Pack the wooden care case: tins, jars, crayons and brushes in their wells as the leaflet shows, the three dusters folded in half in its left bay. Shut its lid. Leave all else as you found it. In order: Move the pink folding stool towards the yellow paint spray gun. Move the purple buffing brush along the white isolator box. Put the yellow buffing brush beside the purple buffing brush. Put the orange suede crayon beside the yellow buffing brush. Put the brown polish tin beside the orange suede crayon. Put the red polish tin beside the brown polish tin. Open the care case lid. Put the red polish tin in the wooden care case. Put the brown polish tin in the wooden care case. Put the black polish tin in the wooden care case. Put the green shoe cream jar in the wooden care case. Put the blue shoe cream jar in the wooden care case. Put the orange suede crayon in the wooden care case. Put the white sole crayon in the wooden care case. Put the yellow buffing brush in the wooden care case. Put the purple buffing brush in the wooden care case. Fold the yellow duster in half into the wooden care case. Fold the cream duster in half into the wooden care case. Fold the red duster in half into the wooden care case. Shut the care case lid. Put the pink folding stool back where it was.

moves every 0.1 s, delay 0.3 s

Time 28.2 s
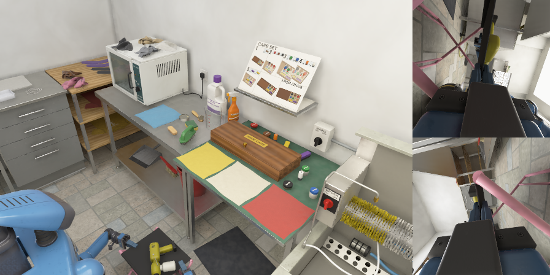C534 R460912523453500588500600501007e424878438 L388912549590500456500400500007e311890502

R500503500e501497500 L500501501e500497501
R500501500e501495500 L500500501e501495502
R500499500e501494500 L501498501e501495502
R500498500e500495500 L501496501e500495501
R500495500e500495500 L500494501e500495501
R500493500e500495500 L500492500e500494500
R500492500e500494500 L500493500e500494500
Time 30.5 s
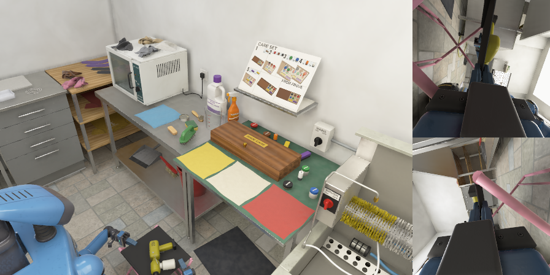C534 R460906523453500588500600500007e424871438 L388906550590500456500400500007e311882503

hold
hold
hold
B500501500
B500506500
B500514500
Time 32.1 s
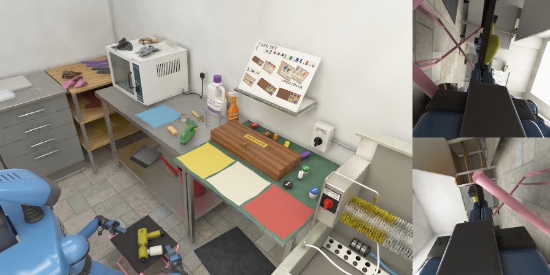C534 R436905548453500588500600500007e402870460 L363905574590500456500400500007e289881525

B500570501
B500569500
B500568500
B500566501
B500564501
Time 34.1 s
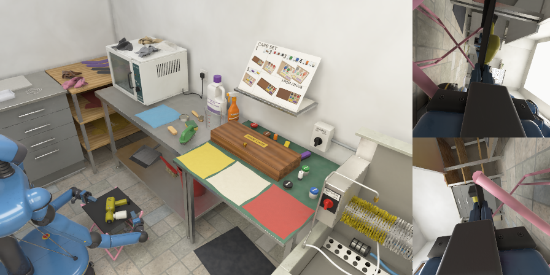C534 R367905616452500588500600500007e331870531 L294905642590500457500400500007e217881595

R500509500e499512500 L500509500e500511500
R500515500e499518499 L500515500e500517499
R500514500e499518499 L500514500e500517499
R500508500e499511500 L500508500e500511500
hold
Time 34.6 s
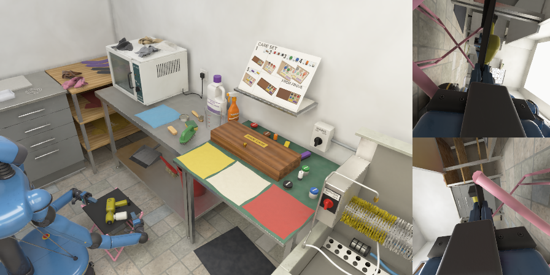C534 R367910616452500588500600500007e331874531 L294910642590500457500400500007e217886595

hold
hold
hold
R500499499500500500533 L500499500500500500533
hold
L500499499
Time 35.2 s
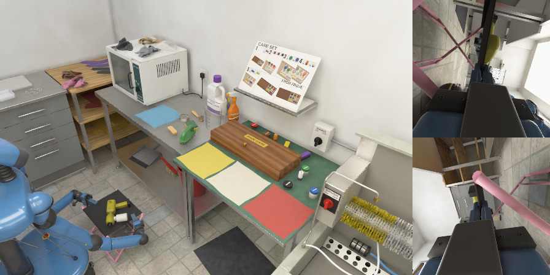C534 R367912616452500588500600500007e331877531 L294912642590500457500400500007e217888595

hold
hold
hold
hold
hold
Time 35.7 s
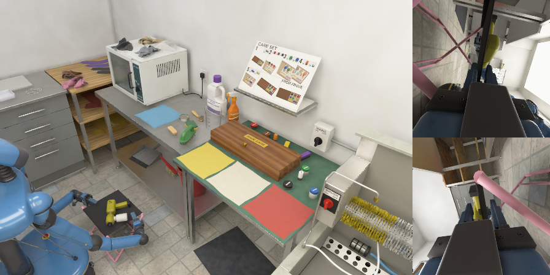C534 R367912616452500588500600500040e331877531 L294912642590500457500400500028e217888595

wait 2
R502500496 L495500503
R505500490 L490500505
R508499486 L485499507
R509499483 L483499509
R510498482 L482498508
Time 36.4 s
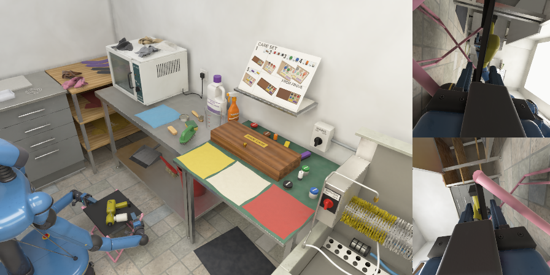C534 R367912615452500588500600500040e331877531 L293912643590500457500400500040e217888595

R510497482 L481496506
R510495483 L481494505
R508492484 L483491503
R505487489 L487487500
R503482493 L491483498
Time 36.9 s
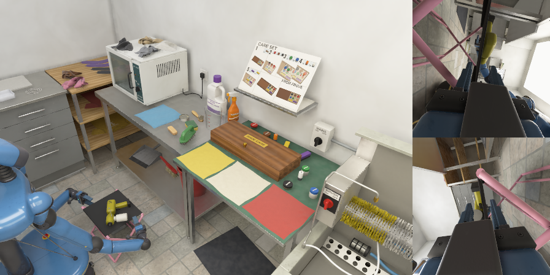C534 R373911605452500588500600500040e334876527 L283911647590500457500400500040e216888597

R501481496 L494482497
R500483497 L495483497
R501486498 L496486498
R501489498 L497490498
L499495499
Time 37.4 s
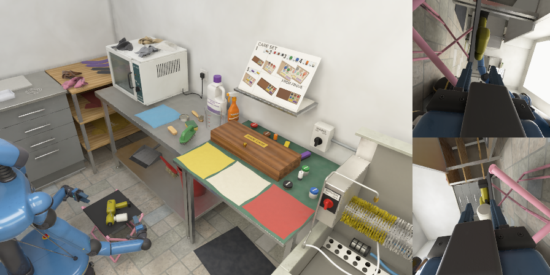C534 R375903601452500588500600500040e331878524 L277903646590500457500400500040e215888594

L500498500
hold
R500499500
hold
hold
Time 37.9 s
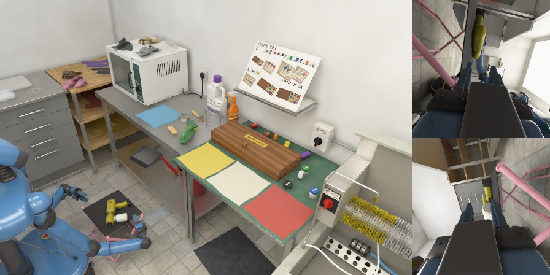C534 R375900600452500588500600500040e330879523 L276900646590500457500400500040e215889592

R500498500 L500498500
R500495500e500495500 L500495500e500495500
R500492500e500491500 L500492500e500491500
R500489500e500488500 L500489500e500488500
R500486500e500485500 L500486500e500485500
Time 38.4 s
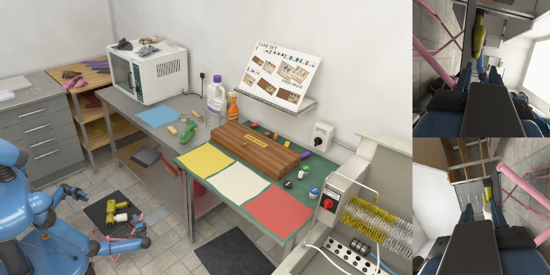C534 R375899600452500588500600500040e330879523 L276899646590500457500400500040e215889592

R500483500e500482500 L500483500e500482500
R500480500e500481500 L500480500e500480500
R500477500e499481500 L500477500e500480500
R500474500e498481499 L500474500e500480499
R500476500e499481499 L500476500e500480499
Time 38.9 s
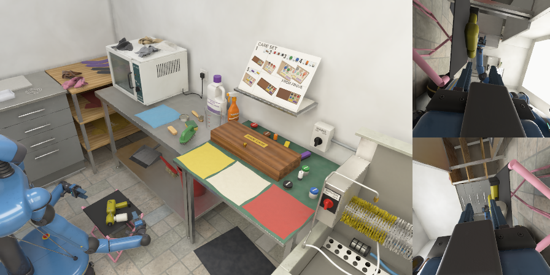C534 R375891600452500588500600500040e330872523 L276891646590500457500400500040e215881592

R500479500e500480500 L500480500e500480500
R500480500e500480500 L500480500e500480500
R500480500e500480500 L500479500e500480500
R500481500e500480500 L500481500e500480500
R500481500e500480500 L500481499e500480500
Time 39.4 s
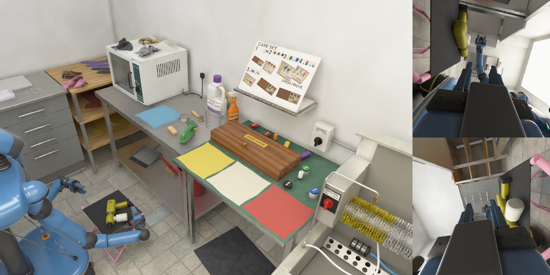C534 R375877600452500588500600500040e330859523 L276877646590500457500400500040e215868592

R500479500e500480500 L500479500e500480500
R500480500e500480500 L500480500e500480500
R500481500e500480500 L500481500e500480500
R500480500e500480500 L500480500e500480500
R500479500e499480500 L500480500e500480500
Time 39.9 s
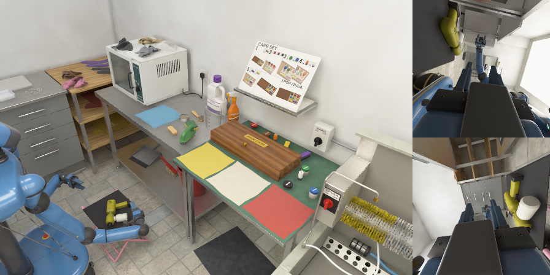C534 R375867600452500588500600500040e330850523 L276867646590500457500400500040e215859592

R500480500e500480500 L499480500e500480500
R500481500e500480500 L499481500e500480500
R500479500e499480500 L500479500e500480500
R500479499e499480500 L500479500e500480500
R499480499e500480500 L500480500e500480500
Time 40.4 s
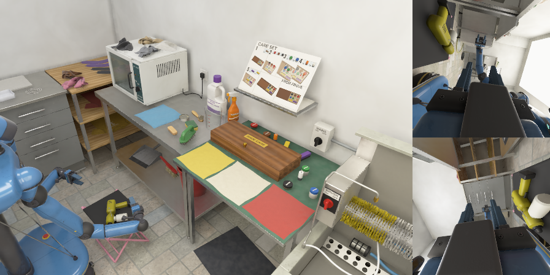C534 R375857600452500588500600500040e330839523 L276857646590500457500400500040e215848592

R500480500e500480500 L500480500e500480500
R500480500e500480500 L500480500e500480500
R500480500e500480500 L500480500e500480500
R500481500e500480500 L500481500e500480500
R500479500e500480500 L500479500e500480500
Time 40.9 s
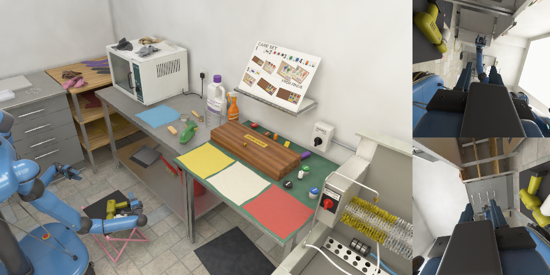C534 R375845600452500588500600500040e330828523 L276845646590500457500400500040e215837592

R500479500e500480500 L500479500e500480500
R500481500e500480500 L500481499e500480500
R500480500e500480500 L500480499e500480500
R500478500e500480500 L500479500e500480500
R500480500e500480500 L500480500e500480500
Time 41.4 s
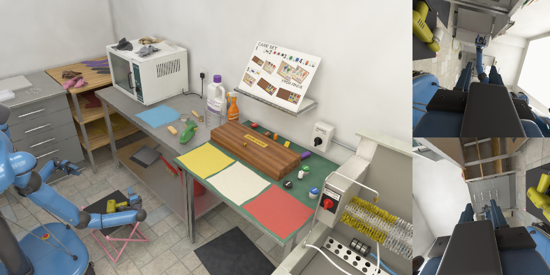C534 R375834600452500588500600500040e330817523 L276834646590500457500400500040e215826592

R500481500e500480500 L500480500e500480500
R500481500e500480500 L500480500e500480500
R500480500e500480500 L500480500e500480500
R500479500e500480500 L500480500e500480500
R500479500e499480500 L500480500e500480500
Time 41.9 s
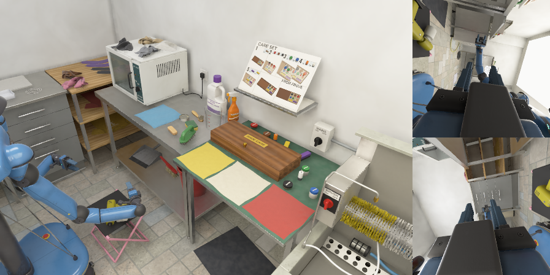C534 R375823600452500588500600500040e330806523 L276823646590500457500400500040e215815592

R500480500e500480500 L500480500e500480500
R500480500e500480500 L500480500e500480500
R500480500e500480500 L500480500e500480500
R499480500e499480500 L500480500e500480500
R499481500e500480500 L500481500e500480500
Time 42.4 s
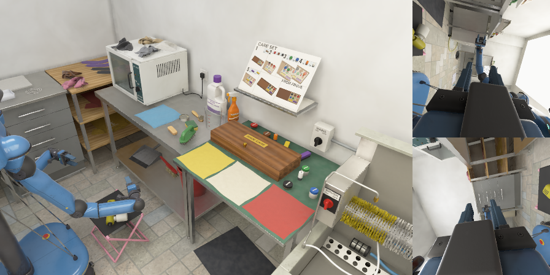C534 R375812600452500588500600500040e330795523 L276812646590500457500400500040e215804592

R500483500e501479500 L499483500e500480500
R500486500e502480500 L499486500e500481501
R500489500e501485500 L500489500e500486501
R500493500e500492500 L500492500e500492500
R500496500e500497500 Le500497500
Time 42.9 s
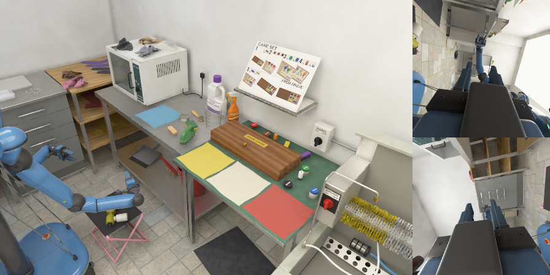C534 R375802600452500588500600500040e330783523 L276802646590500457500400500040e215793592

L500498500
hold
hold
hold
R500498499 L500498500
R500495499e500495500 L500495500e500495500
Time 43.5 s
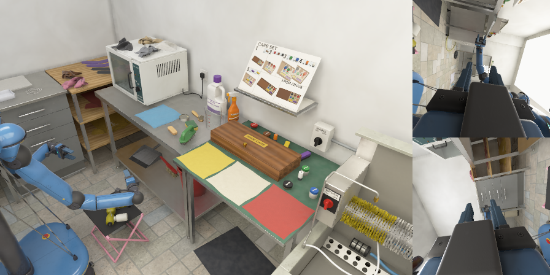C534 R375800600452500588500600500040e330779523 L276800646590500457500400500040e215789592

R500490500e500489500 L500490500e500490500
R500485500e500485500 L500485500e500485500
R500481500e500482500 L500481500e500482500
R500477500e499480500 L500477500e500480500
R500473500e498480499 L500473499e500479499
R500476500e499480500 L500476499e500480499
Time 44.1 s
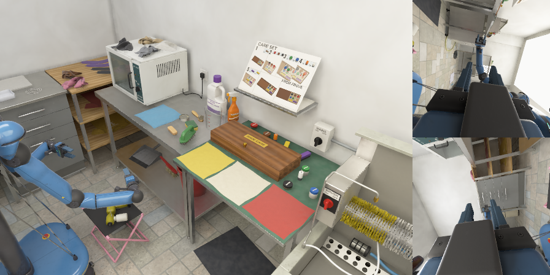C534 R375796600452500588500600500040e330775523 L276796646590500457500400500040e215785592

R500479500e500480500 L500480500e500480500
R500480500e500480500 L500481500e500480500
R500479500e500480500 L500479500e500480500
R500480500e500480500 L499480500e500480500
R500480500e500480500 L499480500e500480500
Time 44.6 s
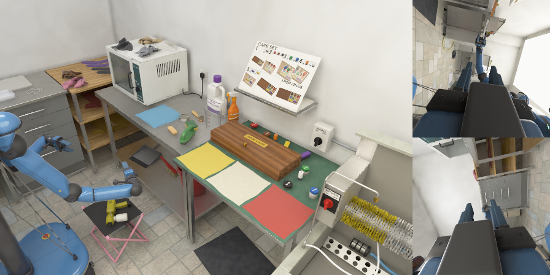C534 R375783600452500588500600500040e330764523 L276783646590500457500400500040e215774592

R500481500e500480500 L500480500e500480500
R500480500e500480500 L500479500e500480500
R500480500e500480500 L500480500e500480500
R500479500e499480500 L500480500e500480500
R499480499e500480500 L500480500e500480500
